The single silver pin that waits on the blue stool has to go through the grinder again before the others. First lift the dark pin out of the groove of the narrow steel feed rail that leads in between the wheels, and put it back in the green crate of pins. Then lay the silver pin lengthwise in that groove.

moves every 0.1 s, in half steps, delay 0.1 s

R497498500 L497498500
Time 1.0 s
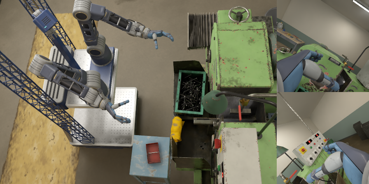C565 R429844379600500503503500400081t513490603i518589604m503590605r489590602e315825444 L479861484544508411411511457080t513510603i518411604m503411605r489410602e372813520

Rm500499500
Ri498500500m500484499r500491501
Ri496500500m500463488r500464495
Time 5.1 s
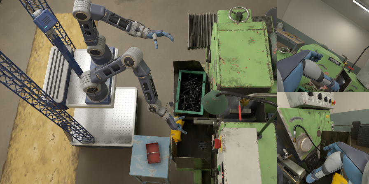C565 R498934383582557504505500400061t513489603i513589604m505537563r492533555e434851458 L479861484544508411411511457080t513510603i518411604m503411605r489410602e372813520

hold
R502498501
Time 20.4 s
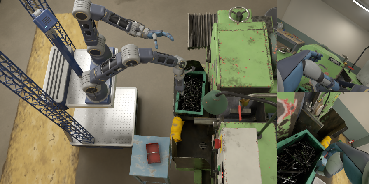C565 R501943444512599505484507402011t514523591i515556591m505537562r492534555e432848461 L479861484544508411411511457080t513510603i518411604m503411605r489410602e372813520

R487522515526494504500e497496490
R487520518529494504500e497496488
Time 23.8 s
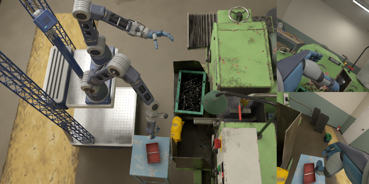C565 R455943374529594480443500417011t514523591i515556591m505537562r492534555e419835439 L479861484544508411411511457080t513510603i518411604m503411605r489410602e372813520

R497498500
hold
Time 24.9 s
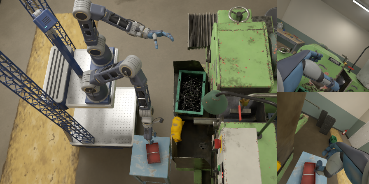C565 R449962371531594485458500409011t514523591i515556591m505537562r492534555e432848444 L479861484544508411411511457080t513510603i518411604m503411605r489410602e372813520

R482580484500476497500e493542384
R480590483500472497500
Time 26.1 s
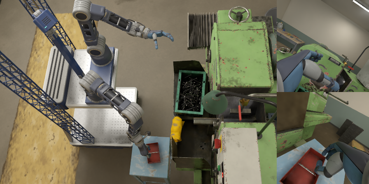C565 R437999362537593502507500400011t514523591i515556591m505537562r492534555e427891393 L479861484544508411411511457080t513510603i518411604m503411605r489410602e372813520

hold
hold
R508524506500500507500
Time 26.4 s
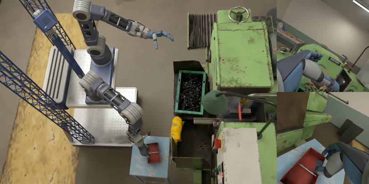C565 R437999362537593503507500400011t514523591i515556591m505537562r492534555e427891392 L479861484544508411411511457080t513510603i518411604m503411605r489410602e372813520

R517552510498498513500
R519570511498496516500
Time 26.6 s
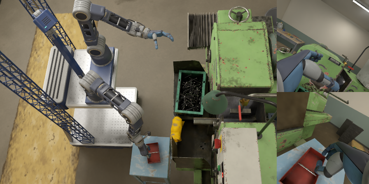C565 R438999363535594503507500400011t514523591i515556591m505537562r492534555e428893394 L479861484544508411411511457080t513510603i518411604m503411605r489410602e372813520

R515578511499498514500
R509570509
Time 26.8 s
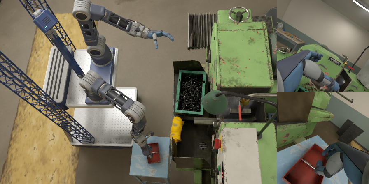C565 R440999364529596503508500400011t514523591i515556591m505537562r492534555e431900397 L479861484544508411411510457080t513510603i518411604m503411605r489410602e372813520

R502554504499500502500
R499536502
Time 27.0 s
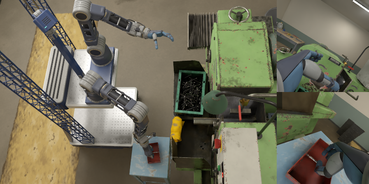C565 R441999365526596503509500400011t514523591i515556591m505537562r492534555e433908399 L479861484544508411411511457080t513510603i518411604m503411605r489410602e372813520

R499522502
R500510500
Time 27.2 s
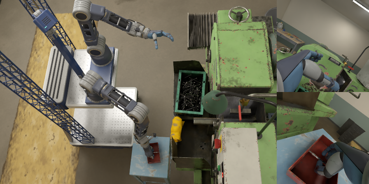C565 R441999365526597502509500400011t514523591i515556591m505537562r492534555e433912400 L479861484544508411411511457080t513510603i518411604m503411605r489410602e372813520

hold
Ri499500501
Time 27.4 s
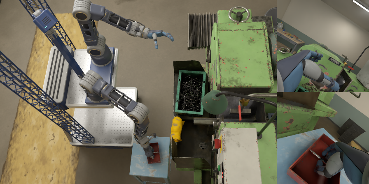C565 R441999365526597502509500400011t514523590i515555591m505537562r492534555e433913400 L479861484544508411411511457080t513510603i518411604m503411605r489410602e372813520

hold
Rt501504501i500496501
hold
Rt500504501i500496501
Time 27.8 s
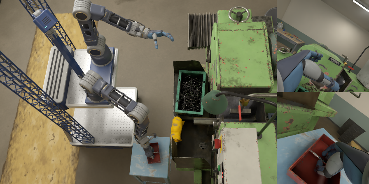C565 R441999365526596502509500400010t514524590i515554591m505537562r492534555e433913400 L479861484544508411411511457080t513510603i518411604m503411605r489410602e372813520

Ri501495500
hold
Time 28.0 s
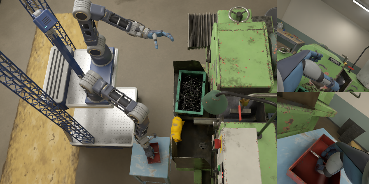C565 R441999365526596502509500400006t515526590i515552591m505537562r492534555e433913400 L479861484544508411411511457080t513510603i518411604m503411605r489410602e372813520

Rt500502500i501495500
Rt499497501i500496501
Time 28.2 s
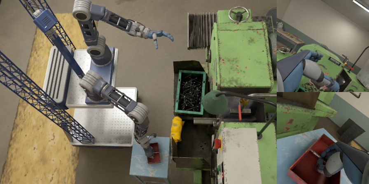C565 R441999365526596502509500400003t515527590i516549591m505537562r492534555e433913400 L479861484544508411411511457080t513510603i518411604m503411605r489410602e372813520

Ri500496501
Rt500498501i500498500
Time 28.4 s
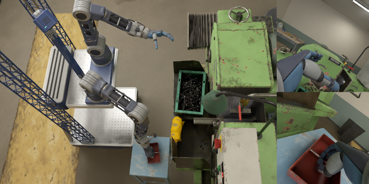C565 R441999365526596502509500400001t515528590i516546591m505537562r492534555e433913400 L479861484544508411411511457080t513510603i518411604m503411605r489410602e372813520

Rt500502500i500499499m500500499
Rt500504499i500498498m500500497r500500497
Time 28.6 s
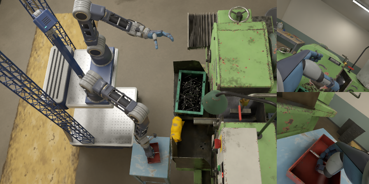C565 R441999364526596502509500400002t515526590i516544591m505537562r492534555e433913400 L479861484544508411411511457080t513510603i518411604m503411605r489410602e372813520

hold
Rt500503500i500497499m500500497
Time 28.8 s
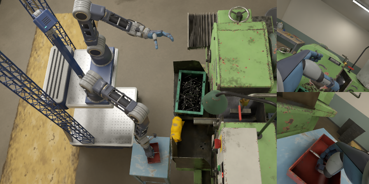C565 R441999365526596502509500400000t515528589i516544591m505537561r492534554e433914400 L479861484544508411411511457080t513510603i518411604m503411605r489410602e372813520

Rm500500497r500500498
Rt500503500r500500498
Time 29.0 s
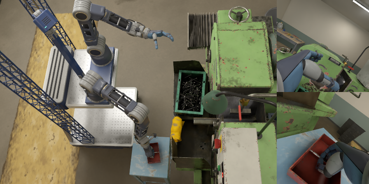C565 R441999365526596502509500400000t515528589i516544590m505537559r492534552e433914400 L479861484544508411411511457080t513510603i518411604m503411605r489410602e372813520

R497500500m500500497r500500498
R497494500
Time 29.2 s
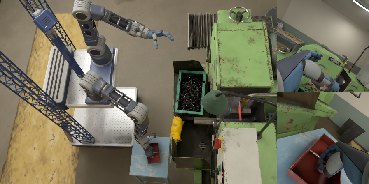C565 R441999365526596502509500400000t515528589i516543590m505537557r492534551e433914400 L479861484544508411411511457080t513510603i518411604m503411605r489410602e372813520

R497484500m500500498r500501498
R497476500
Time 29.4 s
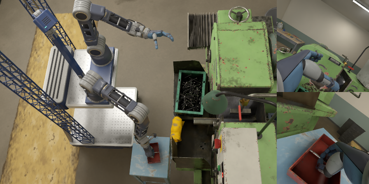C565 R441999365526597502509500400000t515529590i516544591m505537556r492534550e433913400 L479861484544508411411511457080t513510603i518411604m503411605r489410602e372813520

R497470500t500502500
R499458502i500498499m500500501r500500501
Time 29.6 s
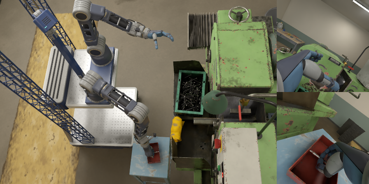C565 R441999365526597502509500400000t515529590i516544591m506537555r492535549e433911400 L479861484544508411411511457080t513510603i518411604m503411605r489410602e372813520

R500446500m500500502
R500446500
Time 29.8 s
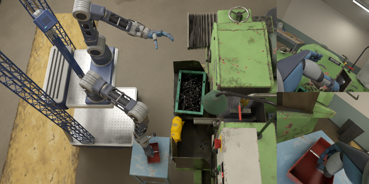C565 R441999365526597502509500400000t515529590i516544591m506537555r492535549e433907400 L479861484544508411411511457080t513510603i518411604m503411605r489410602e372813520

R497456500
R497474500
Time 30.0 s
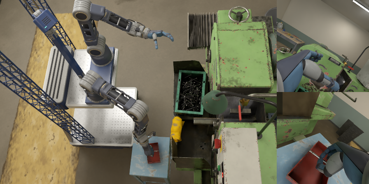C565 R441999365526597502509500400000t515529590i516544591m506537556r492535550e433901400 L479861484544508411411511457080t513510603i518411604m503411605r489410602e372813520

hold
hold
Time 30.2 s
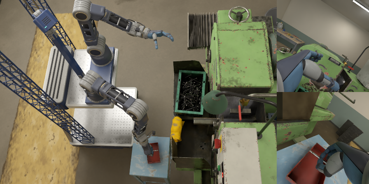C565 R441999365526597502509500400000t515529590i516544591m506537557r492535550e433898400 L479861484544508411411511457080t513510603i518411604m503411605r489410602e372813520

hold
hold
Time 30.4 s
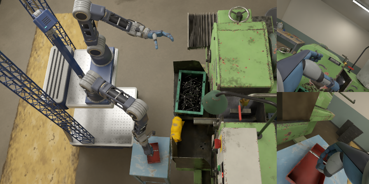C565 R441999365526597502509500400000t515529590i516544591m506537557r492535550e433898400 L479861484544508411411511457080t513510603i518411604m503411605r489410602e372813520

hold
R502500501
